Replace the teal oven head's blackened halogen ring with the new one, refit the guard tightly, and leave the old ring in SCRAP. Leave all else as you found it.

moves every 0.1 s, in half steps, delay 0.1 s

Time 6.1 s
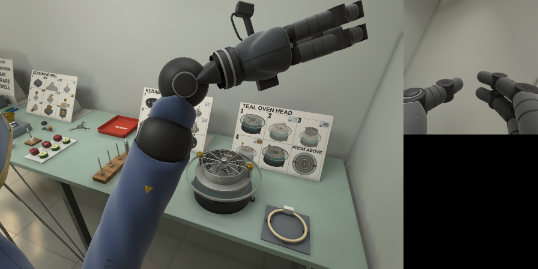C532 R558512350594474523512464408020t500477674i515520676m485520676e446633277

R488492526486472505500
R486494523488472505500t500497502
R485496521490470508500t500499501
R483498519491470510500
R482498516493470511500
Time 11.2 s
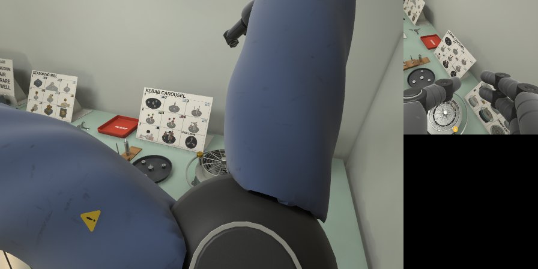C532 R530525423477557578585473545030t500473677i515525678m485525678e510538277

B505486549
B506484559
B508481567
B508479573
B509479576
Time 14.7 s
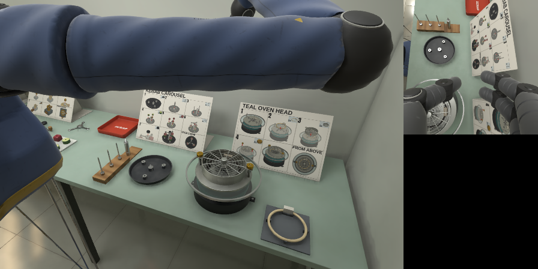C532 R512572468468591527544490589030t500473677i515525678m485525678e555517341

R532574417482504479500
R531576415480504479500e496468456
R528574416482504479500e496466458
R533582407480504479500e493470459
R527578412482504479500e494480466
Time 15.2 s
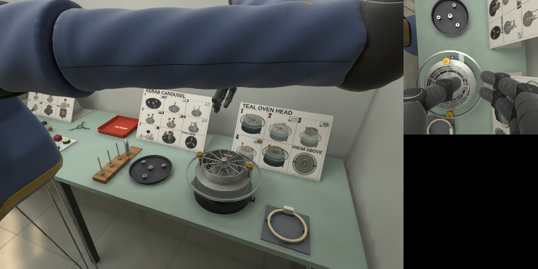C532 R522593446485598513546496588030t500473677i515525678m485525678e554511329

R521570421484504482500e495492476
R519560430486504482500e496490481
R514550442487502485500e499494485
R508536459490502489500e499500494
R503524470494502492500e500502492
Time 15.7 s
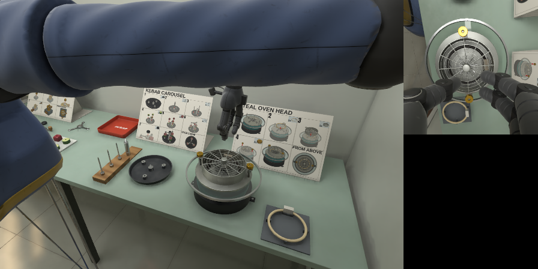C532 R527609429498600501549500587030t500473677i515525678m485525678e554509325

R502510484e497498495
R498502493499500498500e498498500
Re500504498
hold
hold
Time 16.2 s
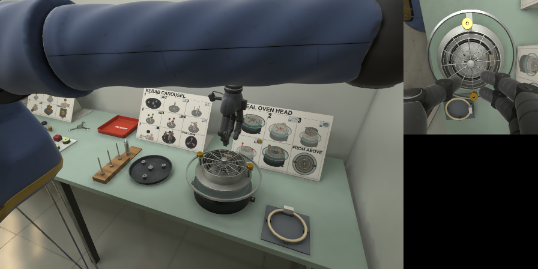C532 R527610427500600500549500587030t500473677i515525678m485525678e554509324

R478508507
R453518516500502500500
R430530524500504500500
R414536531500504500500e504486569
R411542530e502488579
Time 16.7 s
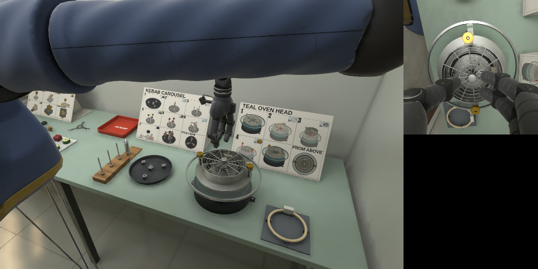C532 R515617432500600500551500586030t500473677i515525678m485525678e555507337

R417548528500502500500e500494578
R438552520502504500500
R460552511
R479546503
R492536500
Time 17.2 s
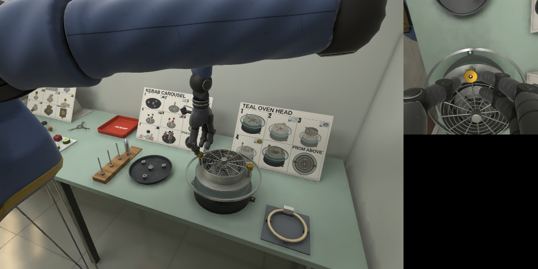C532 R501631438501600499553500585030t500473677i515525678m485525678e555507354

R496518499
hold
hold
hold
hold
